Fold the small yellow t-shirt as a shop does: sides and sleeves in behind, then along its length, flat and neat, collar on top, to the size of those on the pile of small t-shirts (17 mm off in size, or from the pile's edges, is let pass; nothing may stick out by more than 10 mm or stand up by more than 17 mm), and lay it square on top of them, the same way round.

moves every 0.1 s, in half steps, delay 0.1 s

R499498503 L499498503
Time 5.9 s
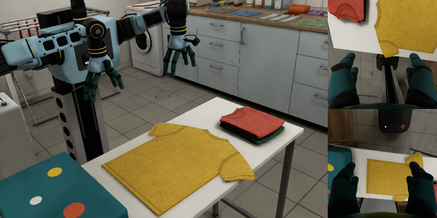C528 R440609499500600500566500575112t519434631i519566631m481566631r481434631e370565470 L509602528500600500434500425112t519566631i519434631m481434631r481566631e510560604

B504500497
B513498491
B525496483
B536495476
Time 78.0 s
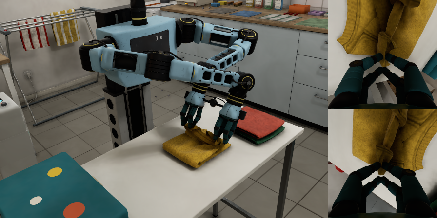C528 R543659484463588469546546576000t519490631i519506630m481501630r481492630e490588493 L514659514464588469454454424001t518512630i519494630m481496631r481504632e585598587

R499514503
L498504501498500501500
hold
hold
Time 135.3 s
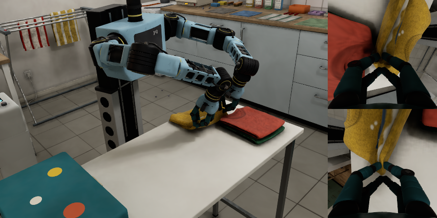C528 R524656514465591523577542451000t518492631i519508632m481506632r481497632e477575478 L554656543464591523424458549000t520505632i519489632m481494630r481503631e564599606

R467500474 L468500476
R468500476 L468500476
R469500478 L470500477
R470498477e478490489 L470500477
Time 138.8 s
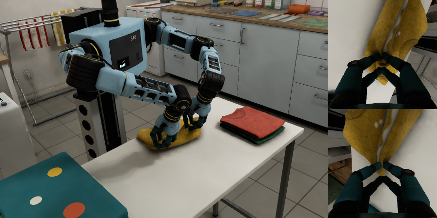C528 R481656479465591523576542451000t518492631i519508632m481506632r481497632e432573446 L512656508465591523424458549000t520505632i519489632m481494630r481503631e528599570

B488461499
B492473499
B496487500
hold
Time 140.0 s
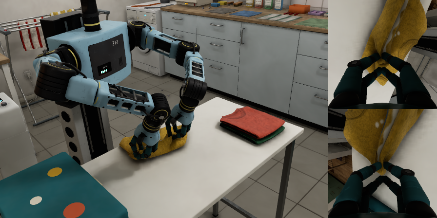C528 R469656469465591523576542451000t518492631i519508632m481506632r481497632e422573438 L500656498464591523424458549000t520505632i519489632m481494630r481503631e518599562

hold
R500502500501498502500 L499502503501498502500
R502506499502498504500 L501506502502498504500
R505510497503496505500 L503510501503496505500
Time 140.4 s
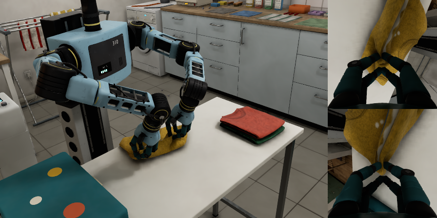C528 R469657469464590523576543451000t518492631i519508632m481506632r481497632e423573439 L500656498464590523424457549000t520505632i519489632m481494630r481503631e518600562

R508512498504496507500 L503512501504496507500
R508512498504494507500 L502514504504494507500
R508514498504494507500 L503514505504494507500
R509514500504494507500 L502514508504494507500
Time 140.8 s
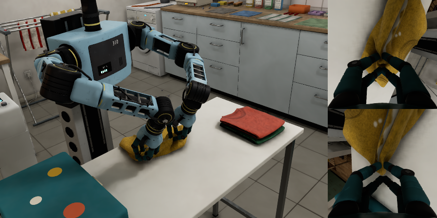C528 R471659469460588524576547454000t519492631i519508632m481506632r481497632e427576440 L500659498460588524424453546000t520505632i519489632m481494630r481503631e517601561

R510514502505492509500 L502514508505492509500
R508514503505492509500 L501514511506492508500
R509512504504492507500 L502514513506492508500
R510510506504492507500 L503512514504492507500
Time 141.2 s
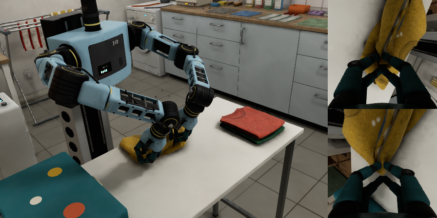C528 R472661468455586525575551459000t519492631i519508632m481506632r481497632e431578442 L501661499455586525425449541000t520505632i519489632m481494630r481503631e516603561

R511510508504492507500 L502510517504492507500
R510508511504492507500 L503508519503492505500
R508508512503492505500 L500506518503492505500
R507506510502494504500 L502504517503494505500
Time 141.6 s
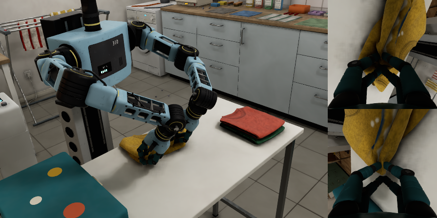C528 R474663469450583525575556463000t519492631i519508632m481506632r481497632e435581444 L501663501451584524425445537000t519505632i519489632m481494630r481503631e517605564

R506504508502494504500 L501504515503494505500
L499502512
hold
R499500503
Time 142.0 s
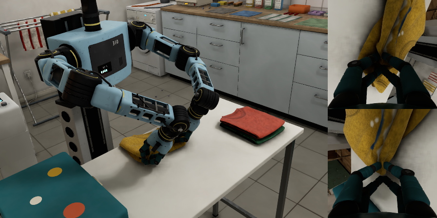C528 R475663470448582524574557466000t519492631i519508632m481506632r481497632e437582446 L501663503448582524425443534000t519505632i519489632m481494630r481503631e518605565

hold
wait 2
R500498500499502498500 L502498499499502498500
R500496500498504496500 L506498495497504495500
R501494497496508493500 L511496490496508493500
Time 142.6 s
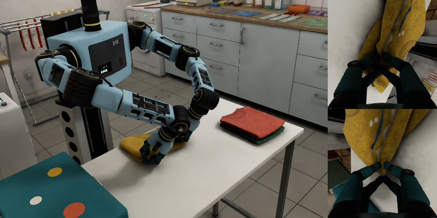C528 R475663470449582524575557465000t519492631i519508632m481506632r481497632e437582445 L502663503449582524425443535000t519505632i519489632m481494630r481503631e518605565

R503494496495508491500 L512494489495510491500
R504494494495510489500 L515494486495510489500
R505494493495510489500 L517494485495510489500
R507494492493510490500 L519496484494510488500
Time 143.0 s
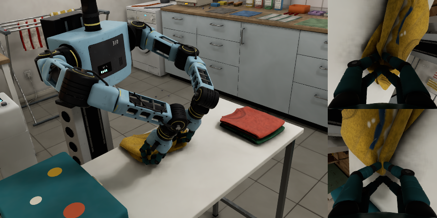C528 R476663469455586524576551460000t519492631i519508632m481506632r481497632e434580444 L504663501454586524424448540000t519505632i519489632m481494630r481503631e517603562

R509496491492510488500 L520496481492510488500
R509498491492510488500 L521496480491510487500
R511498490494510488500 L521496480491510487500
R510498488494508488500e494490496 L520498481491508487500
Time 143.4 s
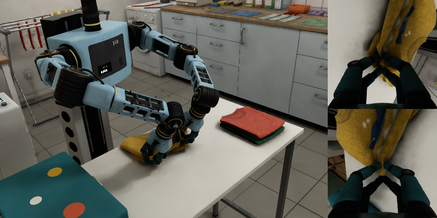C528 R478663468462589523576545454000t519492631i519508632m481506632r481497632e432579442 L508662497462589523424455547000t520505632i519489632m481494630r481503631e515601559

R512498487492508488500 L520498481492506488500
R510500488492506488500 L518500482492506488500
R511500490493506490500 L515500486495506489500
R511500490494504492500 L514500488495504491500
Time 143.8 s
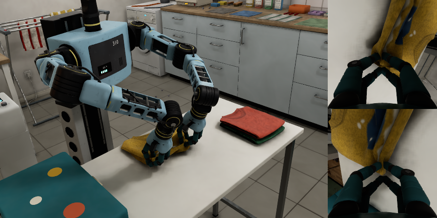C528 R480663465468593521577538449000t519492631i519508632m481506632r481497632e430577442 L511663494468593521423462551000t520505632i519489632m481494630r481503631e514600557

R509500491495504494500 L511500490495504494500
L508500494495502496500
hold
R499498503499500498500
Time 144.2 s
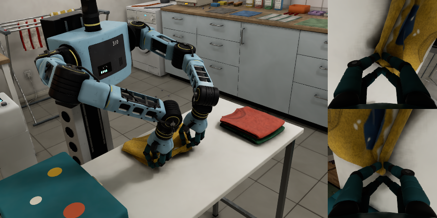C528 R482663464471594520577535447000t519492631i519508632m481506632r481497632e430577441 L513663492471594519423465553000t520505632i519489632m481494630r481503631e513599556

R499498503 L499498503499500498500
hold
hold
hold
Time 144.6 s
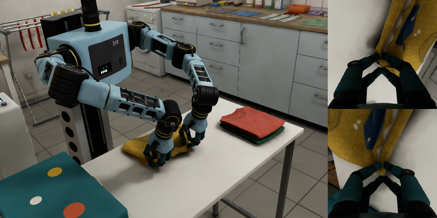C528 R482663464472594519577534447000t519492631i519508632m481506632r481497632e430576441 L513663492472594519422466553000t520505632i519489632m481494630r481503631e514599556

R502490499499500498500t500530480i500457463m500459464r500541462 L504490498499500498500t499469477i500544465m500538468r500462466
R504482495498500496500t500516490i500474482m500476483r500523482 L506482495498500496500t499485489i500528483m500522485r500479484
R505482493t500498498i500499496m500501496r500496496 L504482495t499505497i500504497m500498498r500504498
R503488496496500497500t500491500i500509499m500511499r500486499 L502488499t499512499i500494499m500489500r500514500
Rt500489501i500510499 Lt499512500i500492500m500489501r500513501
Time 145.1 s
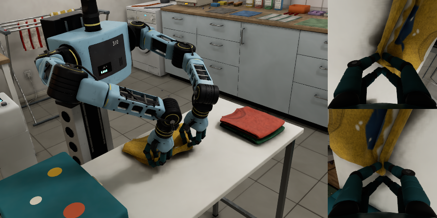C528 R482661463473594519578533447003t519491630i519510631m481507630r481494630e429575441 L514661491473595519422467553002t519508630i519490631m481493630r481505630e513598555

R499494503t500490501i500510500 L499494503497500499500t499511501i500490501
R499484503497500495500t500496501i500505500m500505501 L497484504495500496500t500504500i500496501
R497470504493498490500t500501500i500501500 L496470506493498490500t501500500
R497456504491498487500t500501500i500498500m500498500r500503500 L495458507491498487500t500498500
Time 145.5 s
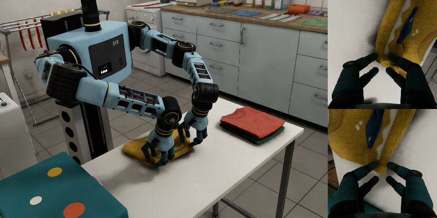C528 R483659463475595517579531446022t519481631i519519631m481517631r481483631e427574440 L514659491475595517421469554021t518519631i519482631m481483631r481517631e515597557

R496450506489496483500t500507497i500488496m500489496r500513495e472464494 L494450510489496483500
R496452509490496485500t500501500i500499500m500501500r500499500e473464496 L490452516487496484500
R497454515490494485500m500503501 L489454523490494485500
R498458528491492487500 L488458538492492488500
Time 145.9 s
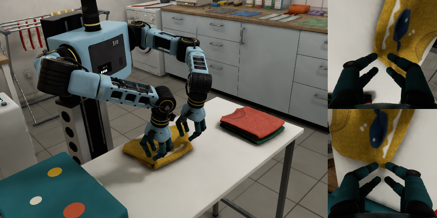C528 R482652463483598511582520446013t519485630i519513629m481513629r481489629e422568439 L513652492484598511418480554019t518518631i519482631m481483631r481517631e521593564

R499460541492490488500 L489458553492488488500
R500462554492488488500 L489462566493486490500
R500466563495486489500 L487466576495486489500
R502470566495486491500 L487472581495488491500
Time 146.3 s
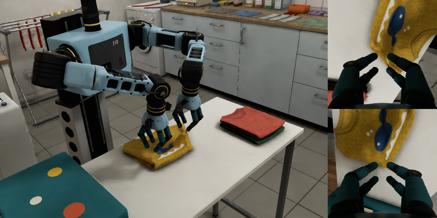C528 R482646469490599506586511450018t519483631i519517631m481517631r481483631e421564440 L512646500490599505414489549019t518518631i519482631m481483631r481517631e526590575

R502476566495488491500 L489476580496488493500
R504482565496490493500e525478519 L493482578496490493500
R506486564496490493500 L495486574499490494500
R508488563497492495500 L499488572499492494500
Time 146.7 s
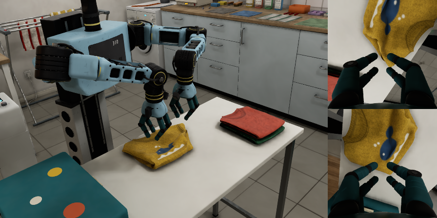C528 R483642480495600502590506456018t519483631i519517631m481517631r481483631e425560443 L510642512495600501410495544019t518518631i519482631m481483631r481517631e530589588

R508490563497492495500 L501490572500492496500
R509492561499492494500 L501492569500492496500
R508492559499494494500 L502494566
R508494556500494496500 L502496562501494497500
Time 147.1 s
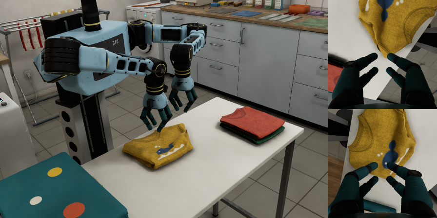C528 R485641490498600500592502460018t519483631i519517631m481517631r481483631e430558446 L510640524498600500408498540019t518518631i519482631m481483631r481517631e531588599

R509496554 L504496556
R508498547499496498500 L505498549499496498500
R507498541 L504498543
R503498528e517494516 L501500529
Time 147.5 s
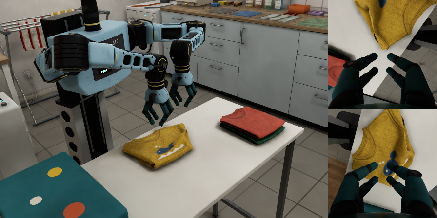C528 R487640498499600500593501463018t519483631i519517631m481517631r481483631e435558450 L511640533500600500407500537019t518518631i519482631m481483631r481517631e530588608

Re507494510 L499498516502498499500
hold
hold
hold
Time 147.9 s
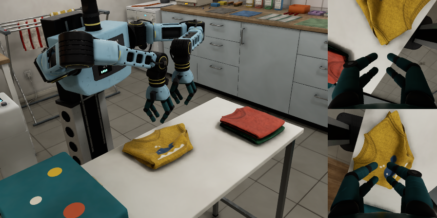C528 R487640501500600500593500463018t519483631i519517631m481517631r481483631e436557452 L511640535500600500407500536019t518518631i519482631m481483631r481517631e530588609

hold
L498500501
hold
L497500499
hold
L497500499
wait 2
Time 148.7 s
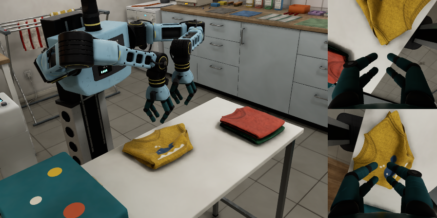C528 R487640501500600500593500463018t519483631i519517631m481517631r481483631e436557452 L511640535500600500407500536019t518518631i519482631m481483631r481517631e530588609

B499501495
B495505482
B490511464
B486517449
B483520440
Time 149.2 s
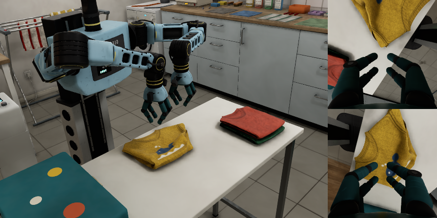C528 R482640500499600500590501456018t519483631i519517631m481517631r481483631e425557456 L509640532500600500410500543019t518518631i519482631m481483631r481517631e534588604

B483520438
B484518443
B488514454
B492509471
